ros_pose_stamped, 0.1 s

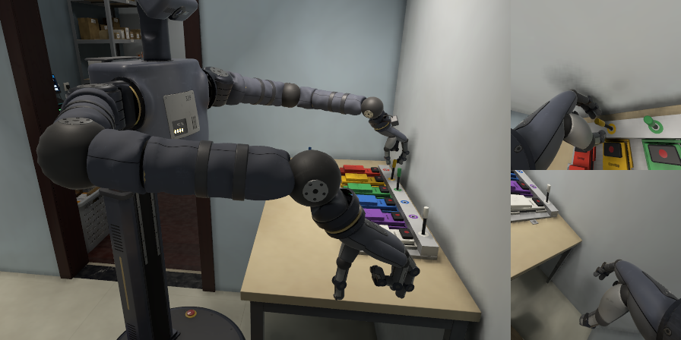R 671 -261 982, 0 -1 -100, 82 57 0, 79, tips 15 0 125, 24 93 126, 6 94 126, -10 40 66, -21 39 60. L 603 568 933, 0 0 -100, -72 -69 0, 30, tips 14 -25 124, 24 -69 125, 7 -69 125, -9 -40 65, -22 -39 59. Base. Camera 730 -745 1346, -44 83 -34, 89 46 -1
right_pose: {position: {x: 0.6710, y: -0.2606, z: 0.9823}, orientation: {x: 0.462, y: 0.887, z: -0.003, w: 0.002}}
right_gripper: {position: 0.0791}
right_thumb: {thumb_x: 0.0151, thumb_y: -0.0003, thumb_z: 0.1246}
right_index: {index_x: 0.0238, index_y: 0.0933, index_z: 0.1257}
right_middle: {middle_x: 0.0064, middle_y: 0.0942, middle_z: 0.1256}
right_ring: {ring_x: -0.0099, ring_y: 0.0400, ring_z: 0.0662}
right_little: {little_x: -0.0214, little_y: 0.0387, little_z: 0.0598}
left_pose: {position: {x: 0.6029, y: 0.5675, z: 0.9328}, orientation: {x: -0.919, y: 0.394, z: 0.001, w: 0.000}}
left_gripper: {position: 0.0295}
left_thumb: {thumb_x: 0.0144, thumb_y: -0.0247, thumb_z: 0.1244}
left_index: {index_x: 0.0235, index_y: -0.0692, index_z: 0.1254}
left_middle: {middle_x: 0.0065, middle_y: -0.0693, middle_z: 0.1251}
left_ring: {ring_x: -0.0095, ring_y: -0.0400, ring_z: 0.0654}
left_little: {little_x: -0.0215, little_y: -0.0395, little_z: 0.0592}
base: {forward: 0.0000, left: 0.0000, turn_left: 0.000}

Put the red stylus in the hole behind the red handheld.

right_pose: {position: {x: 0.6707, y: -0.2609, z: 0.9824}, orientation: {x: 0.462, y: 0.887, z: -0.003, w: 0.002}}
right_gripper: {position: 0.0796}
right_index: {index_x: 0.0238, index_y: 0.0935, index_z: 0.1257}
right_middle: {middle_x: 0.0063, middle_y: 0.0945, middle_z: 0.1255}
right_little: {little_x: -0.0212, little_y: 0.0387, little_z: 0.0598}
left_pose: {position: {x: 0.6011, y: 0.5672, z: 0.9601}, orientation: {x: -0.919, y: 0.394, z: 0.001, w: 0.000}}
left_gripper: {position: 0.0297}
left_thumb: {thumb_x: 0.0145, thumb_y: -0.0245, thumb_z: 0.1244}
left_index: {index_x: 0.0235, index_y: -0.0698, index_z: 0.1254}
left_middle: {middle_x: 0.0065, middle_y: -0.0689, middle_z: 0.1250}
left_ring: {ring_x: -0.0095, ring_y: -0.0401, ring_z: 0.0650}
left_little: {little_x: -0.0214, little_y: -0.0395, little_z: 0.0593}
